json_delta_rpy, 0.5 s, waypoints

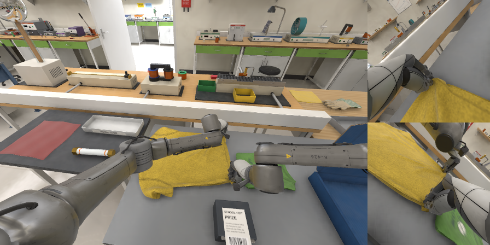R 495 -158 27, 0 0 -100, 96 26 0, 0, tips 19 53 132, 26 62 137, 7 56 135, -11 52 131. L 767 -116 25, 15 -8 -99, -87 46 -17, 0, tips 19 -54 131, 27 -63 137, 6 -59 135, -11 -53 131. Base. Head 9 40. Camera 140 11 636, 75 11 -65, 15 -99 0

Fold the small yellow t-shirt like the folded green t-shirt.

{"right": {"position": {"x": 0.8, "y": -6.0, "z": -1.5}, "rotation": {"roll": 0.0, "pitch": 0.0, "yaw": -0.1}, "thumb": {"thumb_x": 3.0, "thumb_y": 26.5, "thumb_z": -16.5}, "index": {"index_x": -4.6, "index_y": -23.5, "index_z": -11.5}, "middle": {"middle_x": -1.0, "middle_y": -8.4, "middle_z": -5.0}, "ring": {"ring_x": 0.0, "ring_y": 2.0, "ring_z": 0.5}}, "left": {"position": {"x": 0.3, "y": -6.0, "z": -1.3}, "rotation": {"roll": 0.0, "pitch": -0.1, "yaw": 0.0}, "thumb": {"thumb_x": 2.0, "thumb_y": -24.5, "thumb_z": -15.0}, "index": {"index_x": -5.8, "index_y": 24.0, "index_z": -11.6}, "middle": {"middle_x": -0.1, "middle_y": 9.3, "middle_z": -5.0}, "ring": {"ring_x": 0.0, "ring_y": -2.0, "ring_z": 0.0}}, "base": {"forward": 0.1, "left": -0.1, "turn_left": 0.0}, "head": {"pan": -0.1, "tilt": 0.1}}
